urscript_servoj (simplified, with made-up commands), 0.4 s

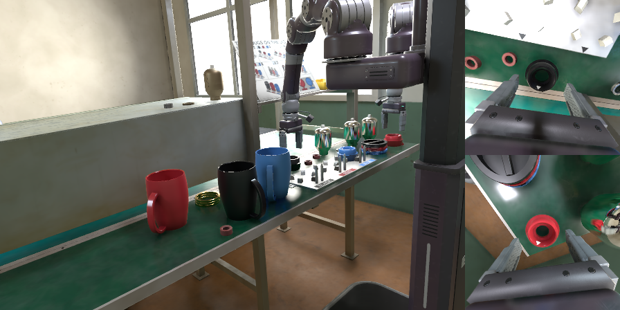R joints 62 78 11 64 0 27 43, 282 -600 841, 0 1 -100, 97 -26 0, 89. L joints -29 69 25 63 -3 22 32, 451 -28 844, 2 1 -100, 0 100 1, 91. Torso joints 873. Base. Camera -446 1026 1197, 75 -61 -25, -65 -76 -9
right: servoj([1.0778, 1.3678, 0.2006, 1.1134, 0.0030, 0.4626, 0.7505])
right: rq_move(14)
left: servoj([-0.5122, 1.2115, 0.4393, 1.0915, -0.0484, 0.3826, 0.5605])
left: rq_move(8)
set_torso([0.873])
set_base([0.000, 0.000, 0.0000])

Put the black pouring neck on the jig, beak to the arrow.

right: servoj([1.0783, 1.3676, 0.2008, 1.1137, 0.0037, 0.4623, 0.7494])
left: servoj([-0.5074, 1.3672, 0.3968, 0.9647, -0.0468, 0.3970, 0.5542])
set_base([0.000, 0.000, 0.0001])
